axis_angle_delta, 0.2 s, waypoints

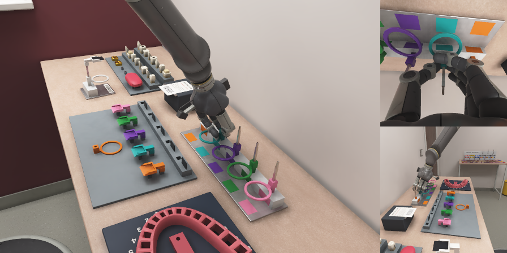R 746 275 937, 35 25 -90, -57 82 1, 10, tips 0 -18 176, 30 -12 158, 0 15 176, -30 24 178. Base. Camera 722 -516 1463, -8 83 -56, 99 12 4

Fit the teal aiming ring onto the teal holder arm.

position: -0.1 0.0 -0.3; rotation: -0.53 0.84 0.08 0.2; gripper: 0.3; thumb: 0.0 -1.0 0.0; index: 0.0 0.0 0.0; middle: 0.0 1.3 0.0; ring: 0.0 0.0 0.0
base: 0.0 0.0 0.0
